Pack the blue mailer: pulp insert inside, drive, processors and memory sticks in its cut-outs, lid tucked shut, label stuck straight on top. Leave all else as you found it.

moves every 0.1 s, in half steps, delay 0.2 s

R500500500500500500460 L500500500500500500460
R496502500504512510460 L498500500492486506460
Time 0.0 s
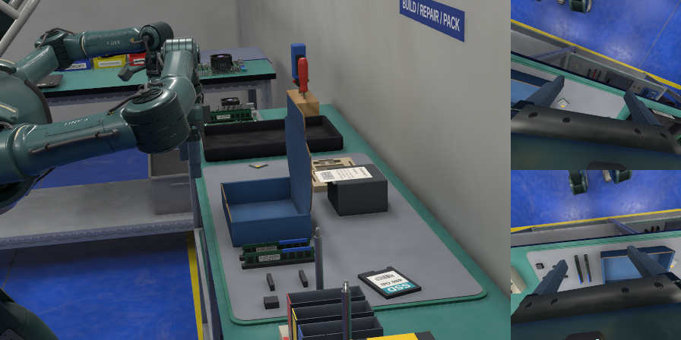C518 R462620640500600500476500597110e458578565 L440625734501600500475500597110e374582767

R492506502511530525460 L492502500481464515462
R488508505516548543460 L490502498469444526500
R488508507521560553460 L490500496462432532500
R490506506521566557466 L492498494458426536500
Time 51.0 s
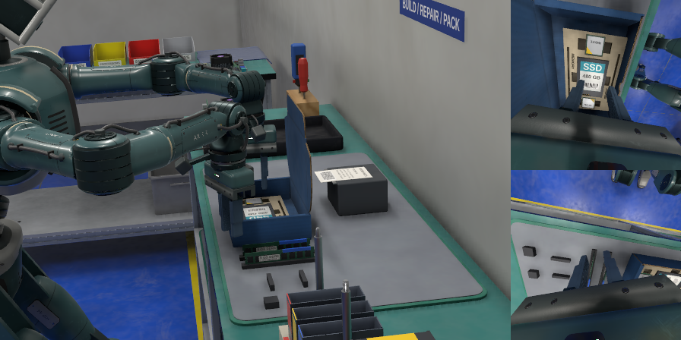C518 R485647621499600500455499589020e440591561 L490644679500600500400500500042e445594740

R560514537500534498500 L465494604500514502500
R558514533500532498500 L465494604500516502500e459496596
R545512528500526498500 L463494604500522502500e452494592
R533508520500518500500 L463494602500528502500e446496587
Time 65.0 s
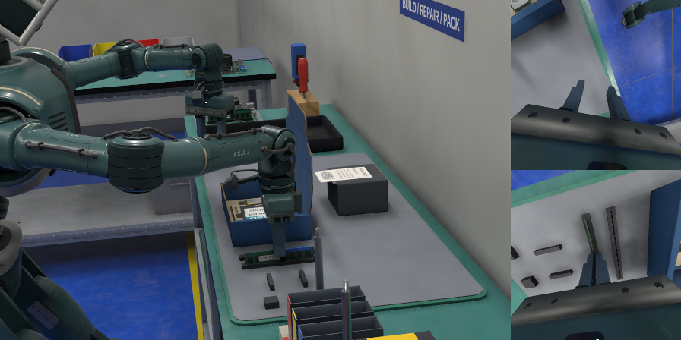C518 R503660622499600500488500599003e448596571 L468640741500600500412500548042e412594791

hold
R500500500500500500504
hold
hold
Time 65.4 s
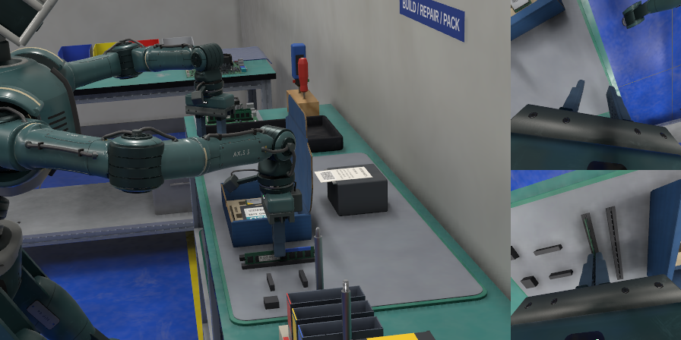C518 R503660622499600500488500599002e448596571 L468640741500600500412500548042e412594791

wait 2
R500480500
R498462502500496500500
R496454508502484502500e500478500
R489456519504472506500e504476508
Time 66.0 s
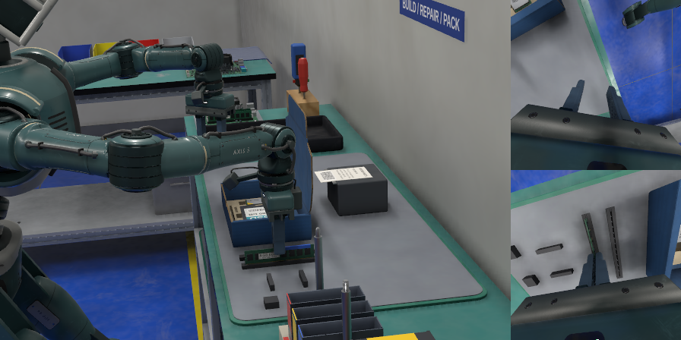C518 R503656622500600500487500599003e448594571 L468640741500600500412500548042e412594791

R482450539504466508500
R473446555504464508500
R469446570506462508500
R467456572506462508500
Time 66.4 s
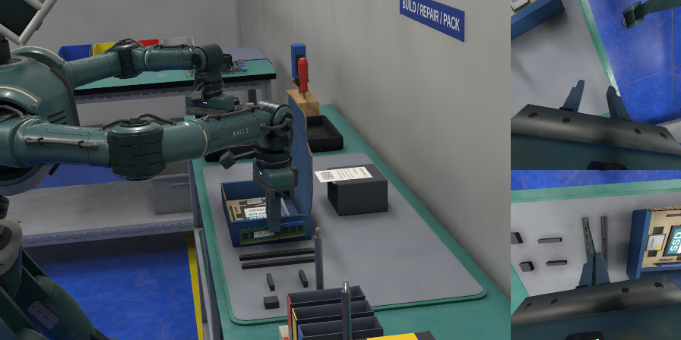C518 R500646629495600503465496594003e449590574 L468640741500600500412500548042e412594791

R475468567506462508500
R483478559506464508500
R488488549506464508500
R492494542506464508500
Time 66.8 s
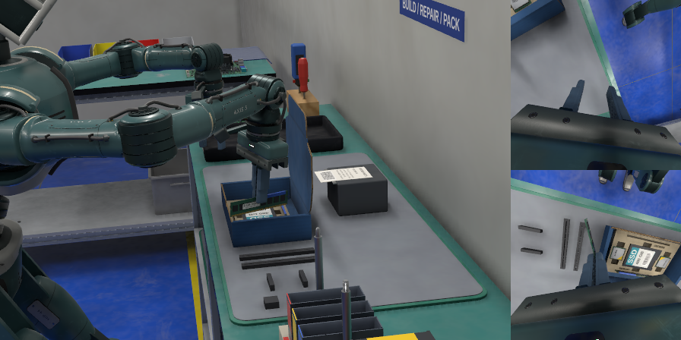C518 R494638643488599505441489580003e453588582 L468640741500600500412500548042e412594791

R494498540506462508500e514496539
R496502542506462508500
R496504542506464506500
R494506546506464508500
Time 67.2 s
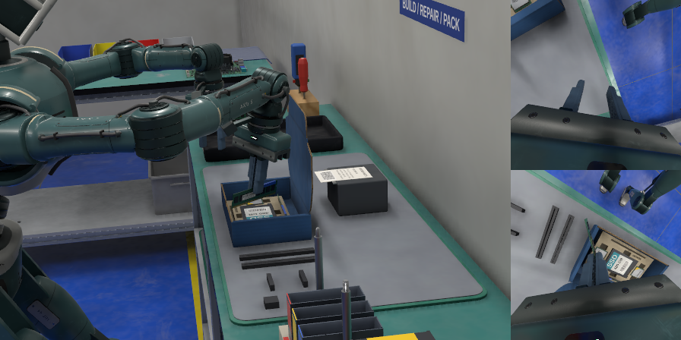C518 R493637652481598505422482561003e456588590 L468640741500600500412500548042e412594791

R493506552506462508500
R489508561506462506500
R485510565504464506500
R483510563504464506500
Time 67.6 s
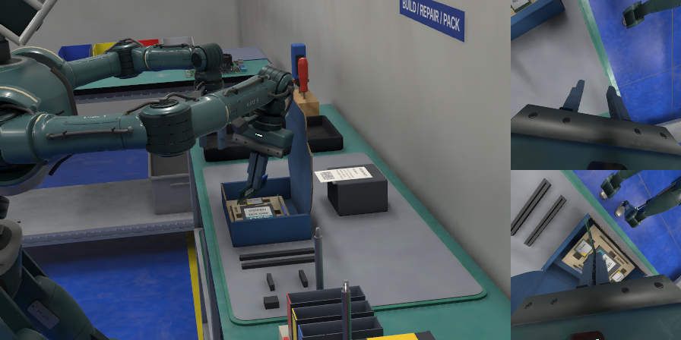C518 R491639663475597503410475536003e459590601 L468640741500600500412500548042e412594791

R483510555506464508500
R482512545506462508500
R485512531506462508500
R489514519506464506500e499506530
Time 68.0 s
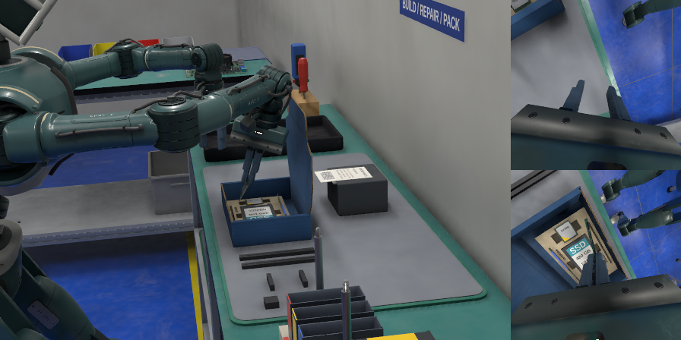C518 R487641675469595500405470510003e460593614 L468640741500600500412500548042e412594791

R488526509504474506500e499508514
R484540501502484504500
R482548497
R484544497500498500500
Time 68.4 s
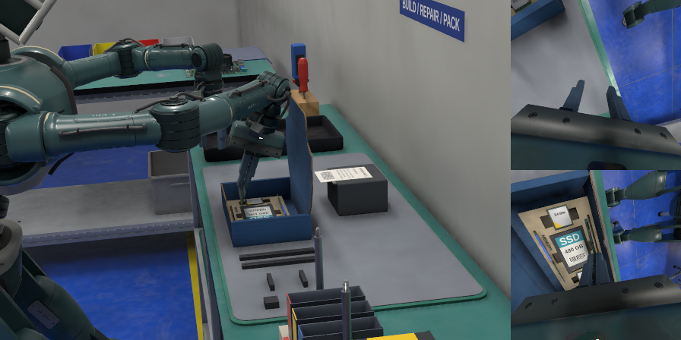C518 R484647677466594496407466490003e460595618 L468640741500600500412500548042e412594791

R488530499
hold
hold
hold
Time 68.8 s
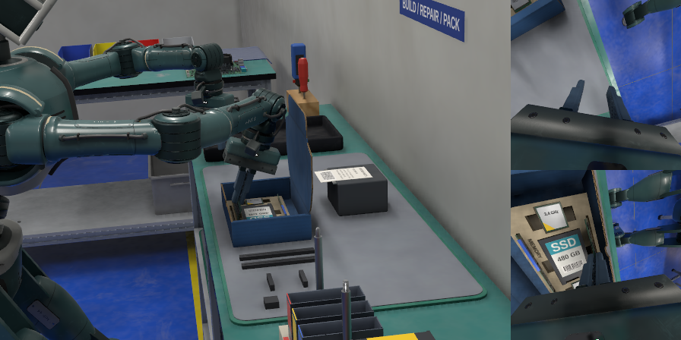C518 R482653677466594496407466489003e460599616 L468640741500600500412500548042e412594791

hold
R500500496496498500500
R500504494492496498500
R498508496492498498500
R496512500
R496508504
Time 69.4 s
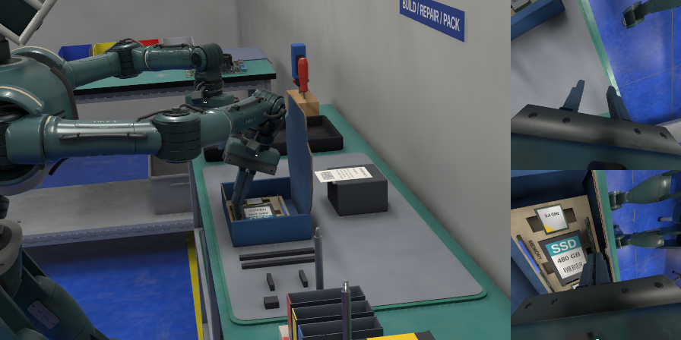C518 R482653676467594492407466489003e460598617 L468640741500600500412500548042e412594791

R498504506502500500500
R498504504506502502500
R498506500508504502500
R498504498508502502500
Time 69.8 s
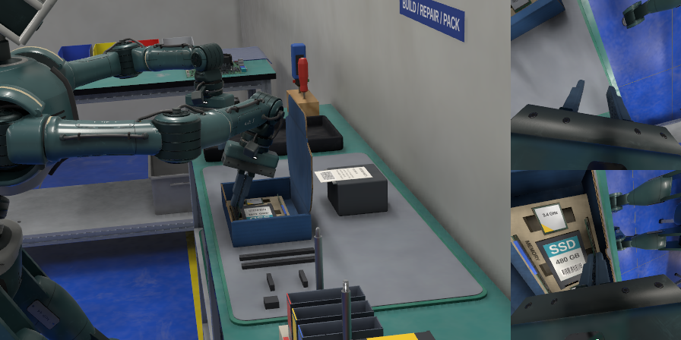C518 R482655677467594492407466489003e460599617 L468640741500600500412500548042e412594791

R500500498504500500500
R500500500
hold
hold
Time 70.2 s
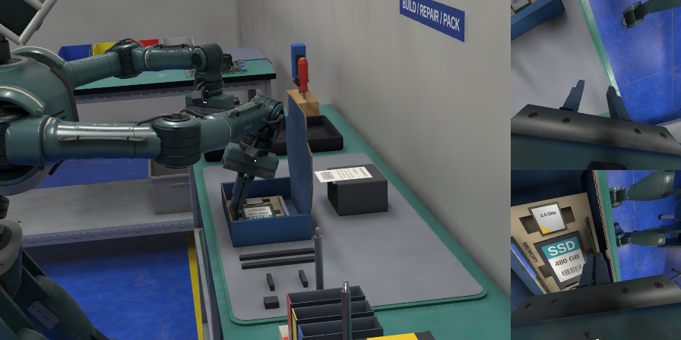C518 R481656677466594496407466489003e460600615 L468640741500600500412500548042e412594791

R506500500500500494500
R512500499501500488500
R516498501501500486500
R516498501501500486500
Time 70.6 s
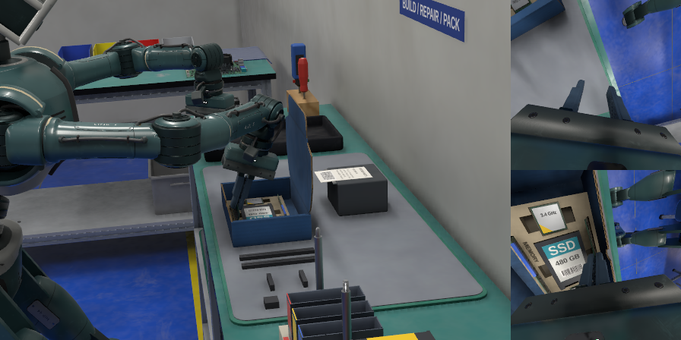C518 R482656677469595496406468489003e460600614 L468640741500600500412500548042e412594791

R512500501501500488500
R508500502502500490500
R500500500502500494500
R496502500502500496500
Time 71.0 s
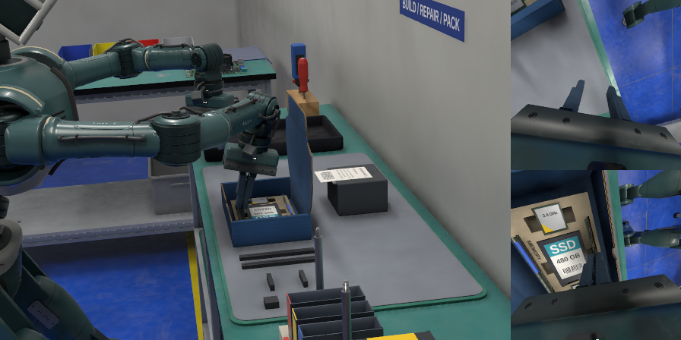C518 R485656677478597497403477489003e460599613 L468640741500600500412500548042e412594791

R496506500
R496508500500500498500
R498508500
R498508498
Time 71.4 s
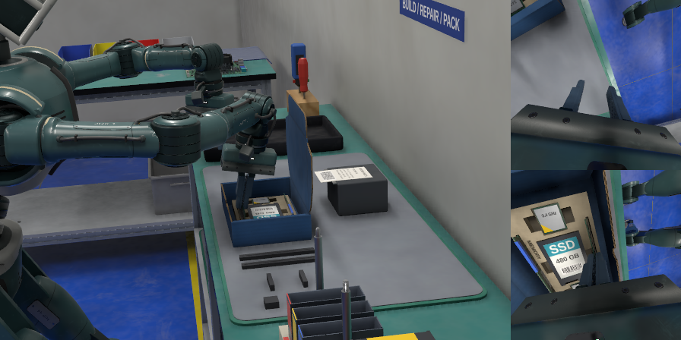C518 R484656677480598498403480489003e460599611 L468640741500600500412500548042e412594791

Re500496498
R500502500
hold
hold
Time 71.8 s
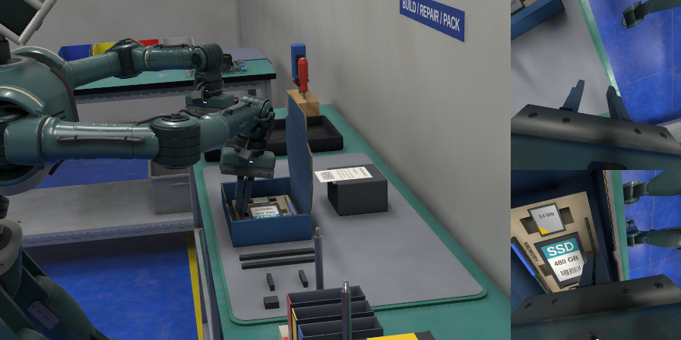C518 R484658677481598498402481489003e460599611 L468640741500600500412500548042e412594791

R500500500500500500510
hold
hold
hold
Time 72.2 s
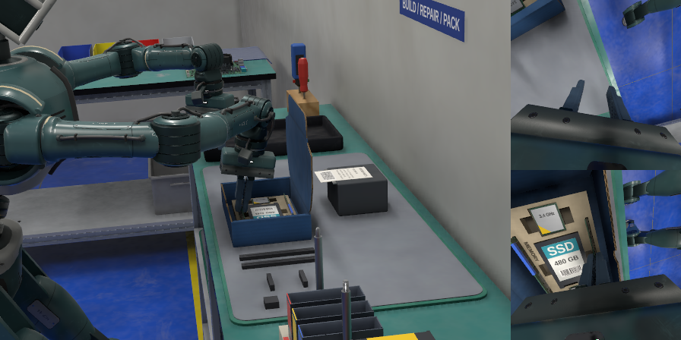C518 R484658677481598498402481489012e460599611 L468640741500600500412500548042e412594791

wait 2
R504484500 L518492493500510498480
R506466500 L537484486500522494500
R512446501 L553476479498530490500
R514434499502500500500 L557474479498534490500
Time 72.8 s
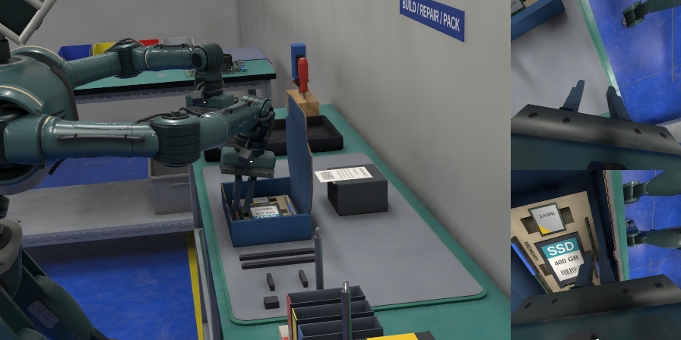C518 R484655677481598498402481489013e460597611 L470639740501600500415501552038e415593789

R515432489508502498500 L555474479498536490500
R515438469510502498500 L549478482498538490500
R517444445510500498500e495470442 L543482484497538488500
R519448429508500498500 L539484484497536488500e513494487
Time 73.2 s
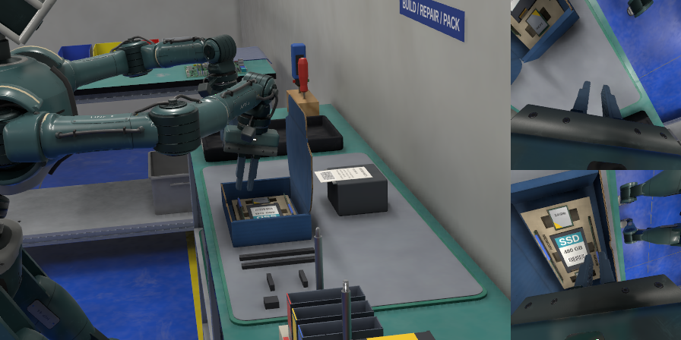C518 R487642675482598501402482489013e460592608 L481634736508600497430507571022e421592784

R524456415508502500500 L533484486498536490500e508490492
R530462410510500500500 L531484486498536490500
R538466410512500497500 L527488489498536490500
R546466416514502497500 L525488489497536488500
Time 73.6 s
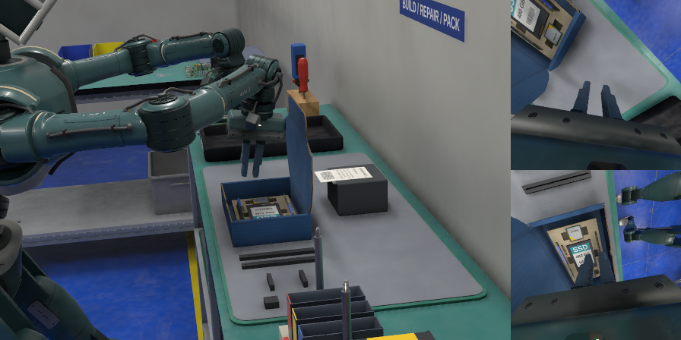C518 R492632660483598508402484488013e457587592 L489630733514599493453513587022e423591781

R556468423516502497500 L524490491497538488500
R567470431520502495500 L524490491498538490500
R571472444526502495500 L524490491498536490500
R572474460532502492500 L521490489498536490500
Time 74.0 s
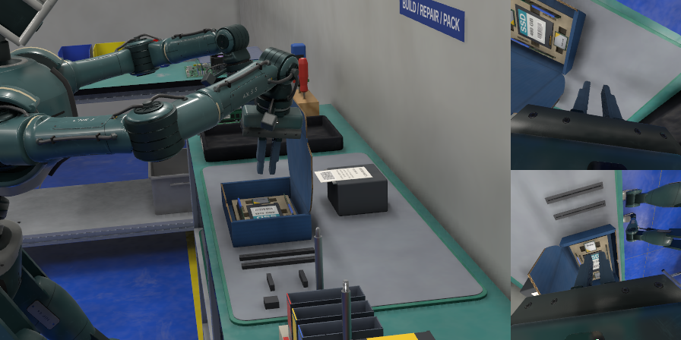C518 R502625643486597519402488487013e454587583 L494628731519597487479517596022e425591780

R565480481532504492500 L519490489498536490500
R554486499532504492500e504502510 L518492491498538490500
R541490514526502493500 L518492491498538490500
R529494519518502495500 L518492491496536490500
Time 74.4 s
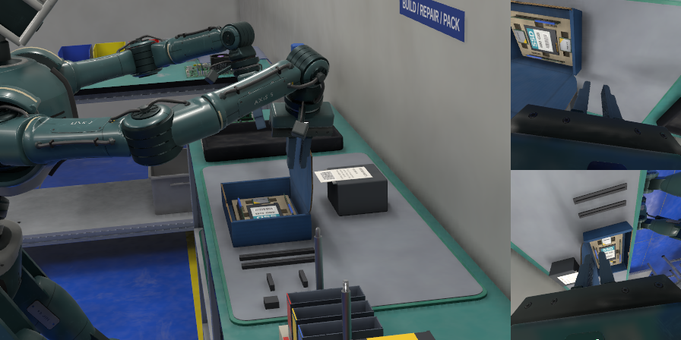C518 R516620635491591540401495487013e454588584 L499626728522595480506519598022e426592779

R515498515510502498500 L518492491496536490500
L516492491497536488500
L514490491497536488500
L514492491498536490500
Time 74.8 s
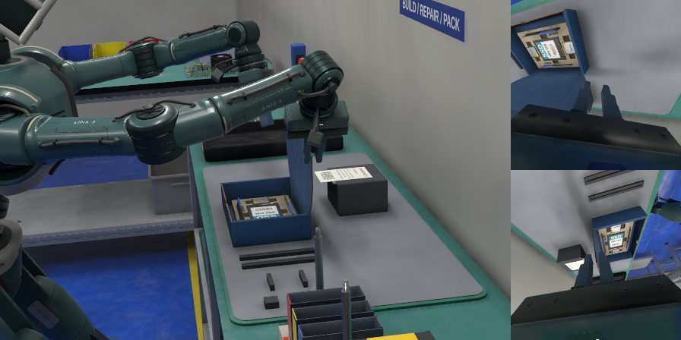C518 R521619639494586551401500488013e455589586 L503624727522593472534520592022e427593777

L514494491498538490500
Re500498500 L514492491498538490500e510496490
L512492493498536490500
L512492493498536490500
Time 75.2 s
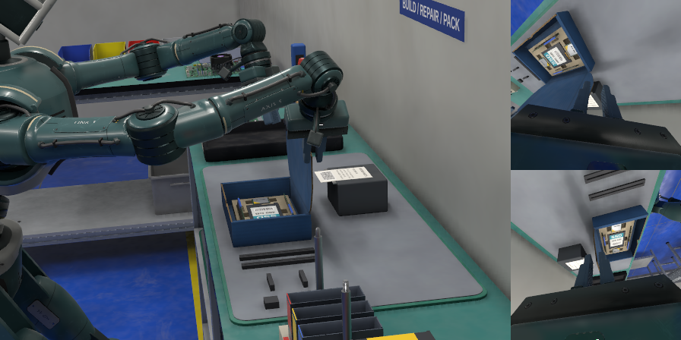C518 R521619638494586551401500488013e455589586 L505622725521591464559517579022e429593775

L512494493497536488500
L512494493497538488500
L510494494498538490500
L510494494498536490500
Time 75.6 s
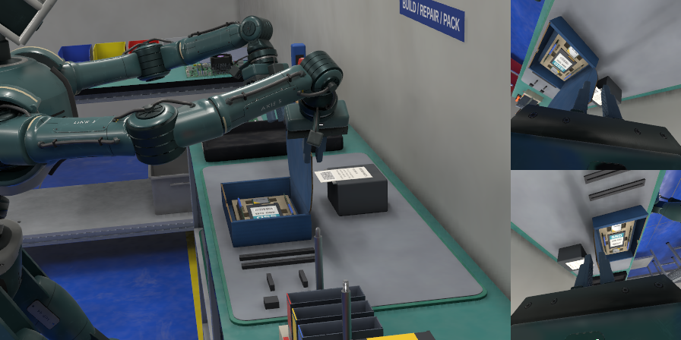C518 R521618638494586551401500488013e455589586 L508621723518589458579513561022e431594772

L510494494498536490500
L510494494498536490500
L508494494497536488500
L508494494497536488500
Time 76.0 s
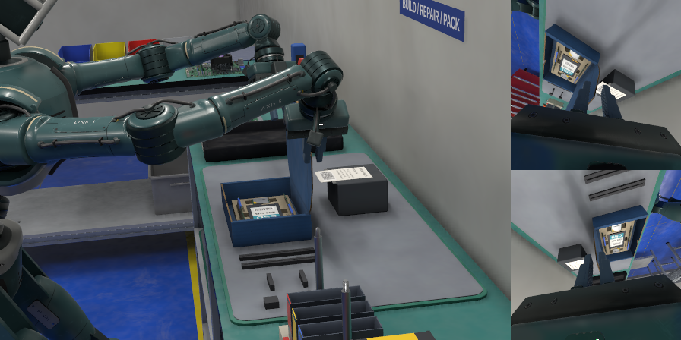C518 R521618638494586551401500488013e455589586 L510620722512587452593507537022e434593767

L506496498498530492500
L504496496500522494500
hold
hold
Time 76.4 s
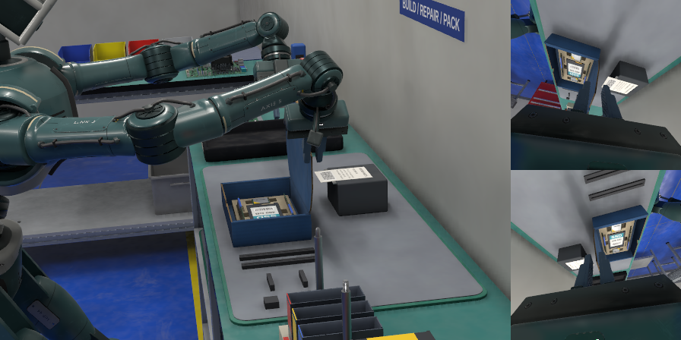C518 R521618638494586551401500488013e455589586 L511619721507586449599501515022e437593763

L500500502500500500500
hold
hold
R500510510500498500509 L504510490
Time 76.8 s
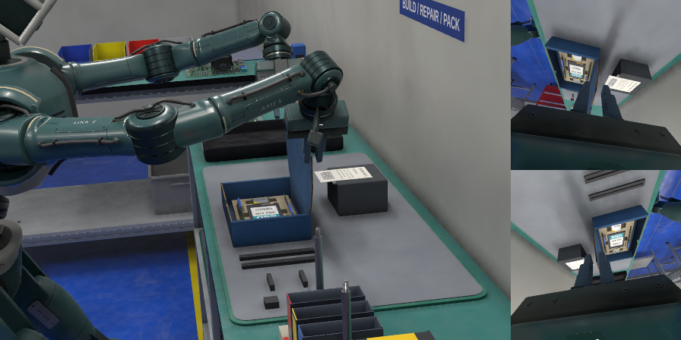C518 R521618638494586551401500488013e455589586 L511619721506586449599500512022e437593763

R501520520 L507522480500498500500
R499526524 L507530476
R499526518 L505528480e504506496
R497524514 L503524484
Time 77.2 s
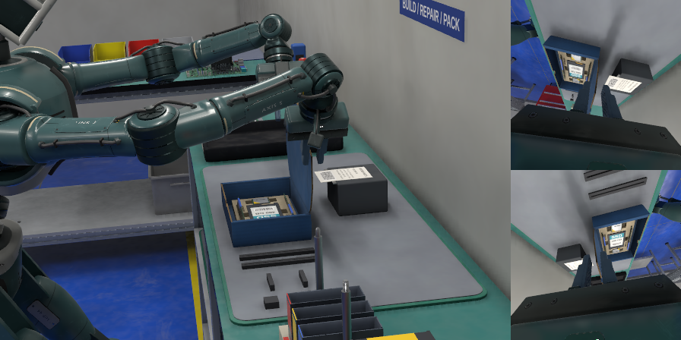C518 R521621641493586551401500488022e456590587 L512621718506586449599500512022e438594761

R499522512 L501520488
R498512508 L500514492
hold
R500500500 L500500500
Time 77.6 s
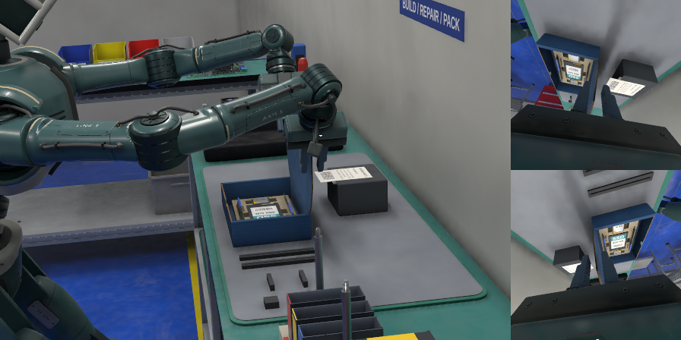C518 R521626644494586551401500488022e456592588 L513626715506586449599500512022e438596761

hold
hold
R500500500500500500478 L500500500500500500478
hold
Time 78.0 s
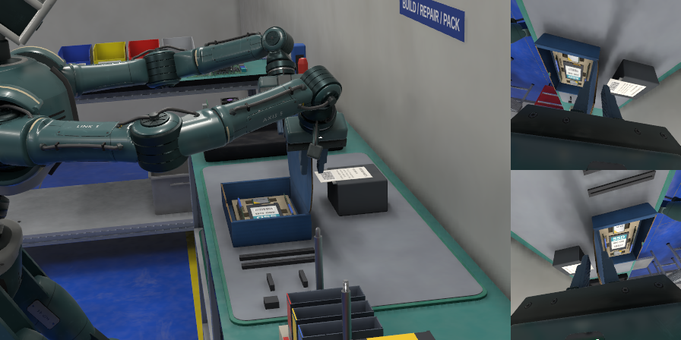C518 R521626644494586551401500488022e456592588 L513627715507586449599500512022e438596761

hold
hold
hold
R500500500
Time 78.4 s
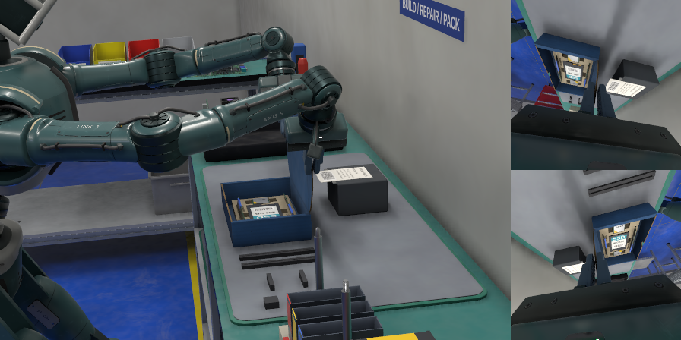C518 R521626644494586551401500488003e456592588 L513627715507586449599500512003e438596761

hold
hold
R496500500500510500500 L498500500500490500500
R492500500500522498500 L494500498500478500500
R490500500500532498500 L490502496500468498500
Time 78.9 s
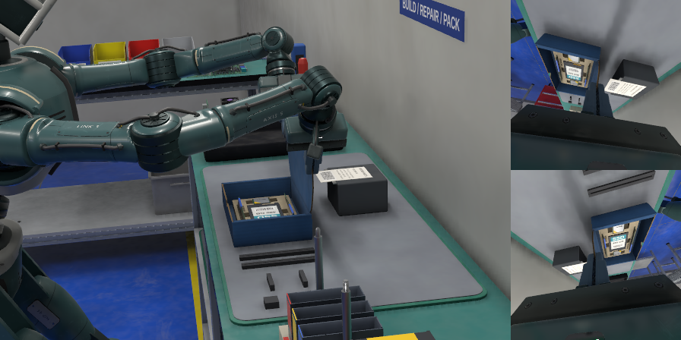C518 R521626644494586551401500488002e455593587 L513627715507586449599500513002e438596762

R488500501502536498500 L488502497500462498500
R488500503502540498500 L488502495500462498500
R486500503502540496500 L488504495500462498500
R486500503502538496500 L488504495500460496500
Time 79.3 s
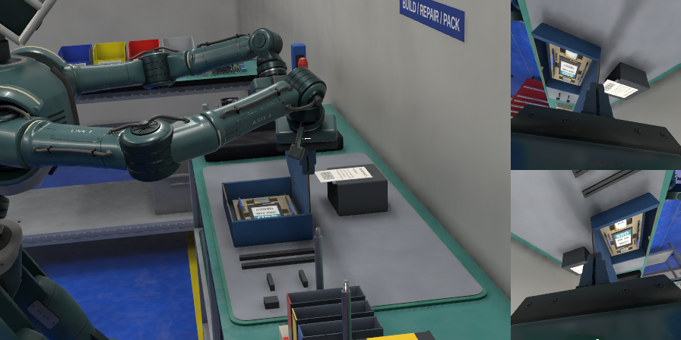C518 R519626644507586551401501512002e451594576 L511626715520585452593498536002e432598771

R486502505502538496500 L486504493500460496500
R486502505504538494500e478492467 L486506493500462496500
R484502505504538494500 L488506493500462494500
R484502505504538494500 L488506491500462494500e485492517
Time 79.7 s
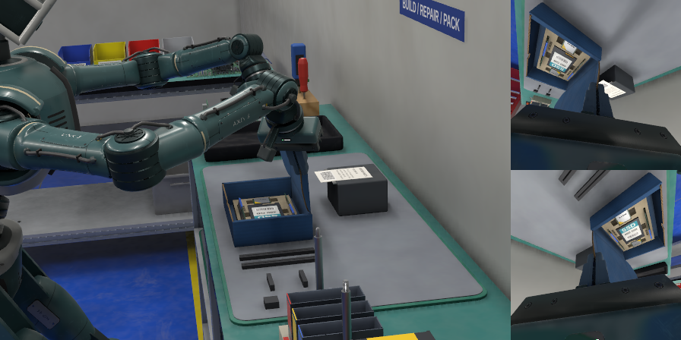C518 R516626645525584548408504539002e446594568 L508626713536584459579495561002e427599777

R484502507504538494500 L488506491500462492500
R484502507506538492500 L488508491500462492500
R484504507506538490500 L488508491498462490500
R484504509506536490500 L488508491498462490500
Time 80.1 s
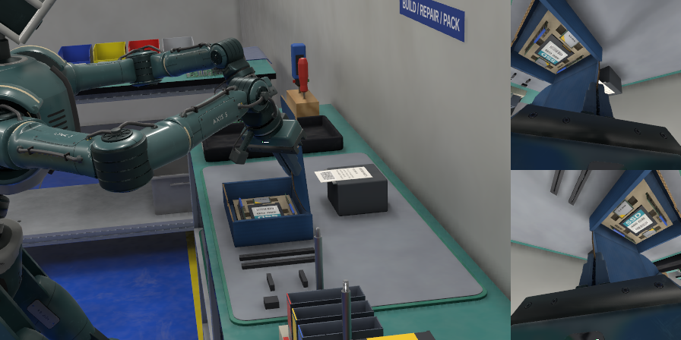C518 R512627645542581541423508563002e443593564 L505627712551581470559492580002e425598780

R484504509508536490500 L488508491497464488500
R486506509508536490500 L488510491497464488500
R486506509510534490500 L488510491495464486500
R486506509509534488500 L487510489495464486500
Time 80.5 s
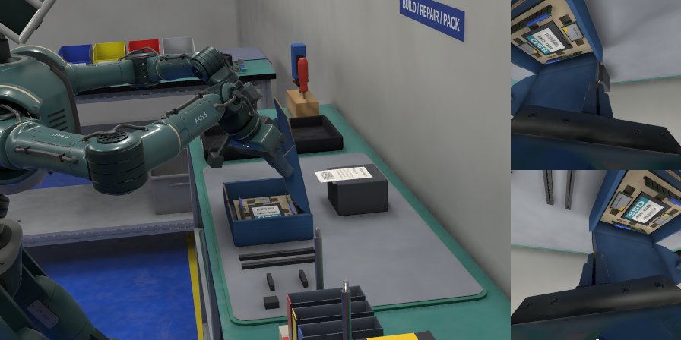C518 R509628647558575531444509582002e442594563 L502628709564575483535491593002e425600779

R486508507511534487500 L489510488493464484500
R486508509511534487500 L489512488493466484500
R486508509513534487500e517512525 L489512488493466482500
R486508509513534485500e517516525 L489512488493468482500e521518471
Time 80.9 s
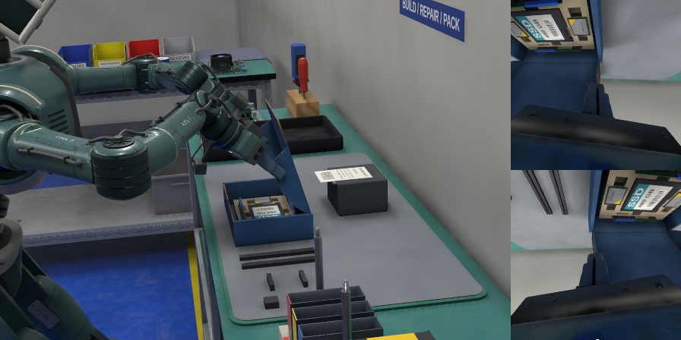C518 R506630648572567521467506594002e444597566 L499629707574567497509494599002e428604776

R488510507513530483500 L490514490493470480500
R486514505511520479500 L486518493495478476500
R482520501509512472500 L482524495500488468500
R480524499506506466500 L480528497504496464500
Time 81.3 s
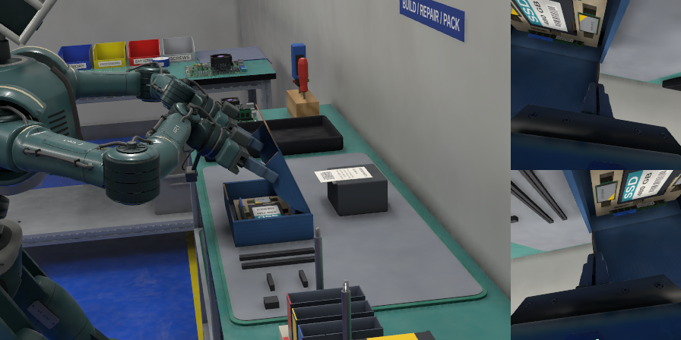C518 R503632650582556509489499599002e447602570 L497632705582556511486501599002e431609771

R480526499504502464500 L480530497506498462500
R482528499504500462500e490540500 L482530499506498462500e492536494
R484528499504500464500 L484530499506500464500
R488522499503500470500 L488526499505500470500
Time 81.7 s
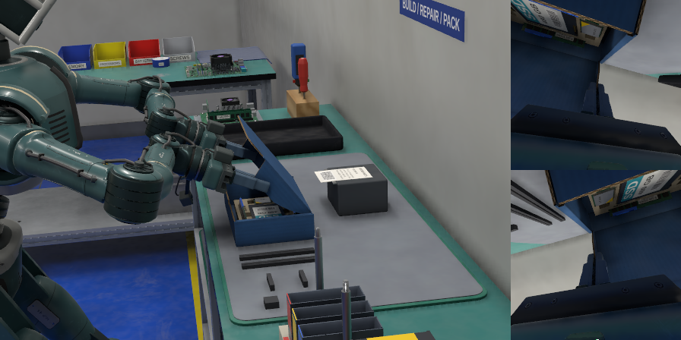C518 R499637650594533509492497600002e445611570 L492637704594532514484504599002e428617770

R490516500503500478500 L492520498505500478500
R494508500501500488500 L496512498503500488500
hold
hold
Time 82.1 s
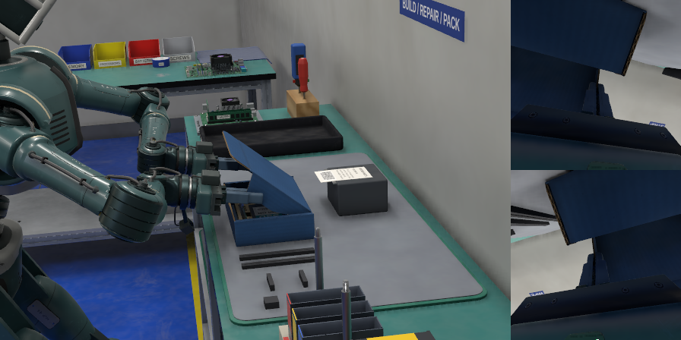C518 R496642649599513509491496600002e443618571 L490641704598513514485505599002e427622769

hold
R502498502500498500532
hold
hold
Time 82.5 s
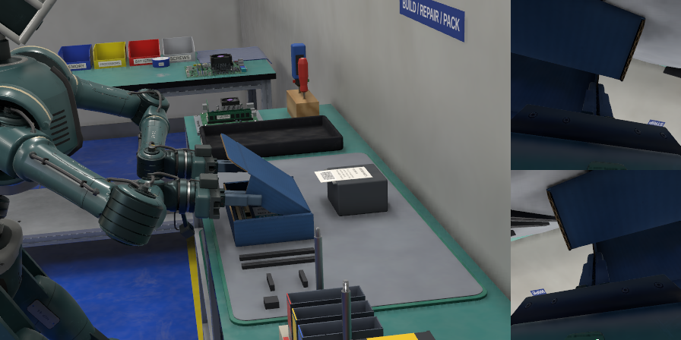C518 R496642650599512510491496599008e443618571 L490642704598512514485505599002e427622769

R500500498
hold
hold
R484500495498500502500
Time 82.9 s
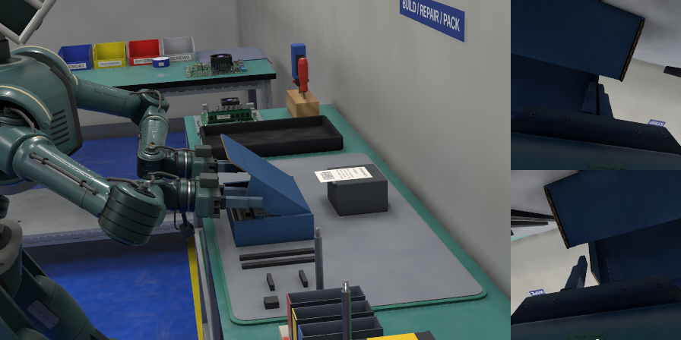C518 R496641649599512510491496599034e443617571 L490642704598512514485504599002e427622769

R455496488494496502500
R445492475492492510500e480480463
R458488458491488522500
R482484451490488533500
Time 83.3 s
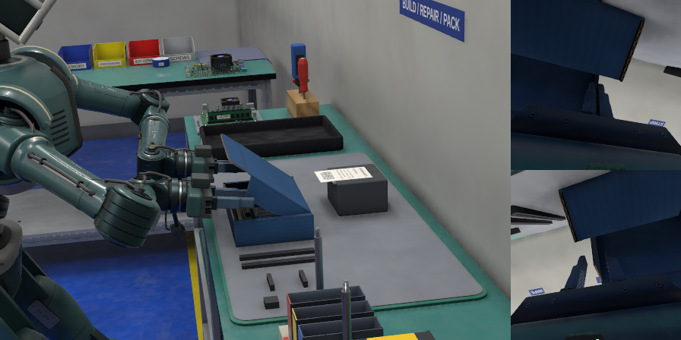C518 R489641647598516512488499599034e441616567 L490642704598512514485504599002e427622769

R502482456492488536500
R515480469492490536500
R521476481492490536500
R523472489492492536500
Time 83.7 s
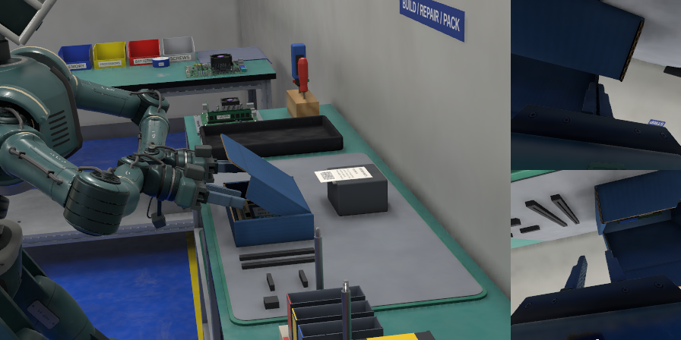C518 R487637638590540518479501598034e432603554 L490642704598512514485504599002e427622769

R524468493492492536500e504446500
R520468499492494538500e512446509 Le500500502
R514468505490496539500
R508466510490498539500
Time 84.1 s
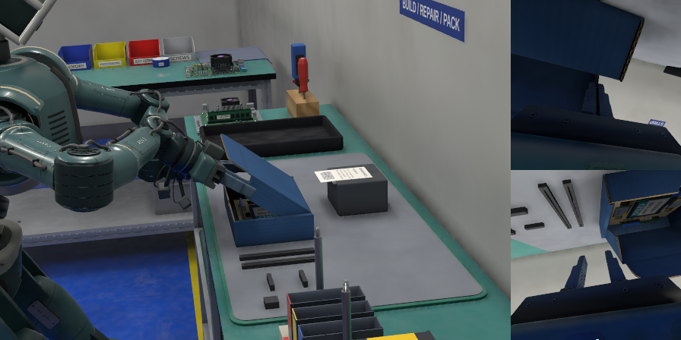C518 R492630636575563520474501596034e432592552 L490642704598512514485504599002e427622769

R501466514490500539500
R495466518492504538500
R489466523490506539500
R487464529488502537500
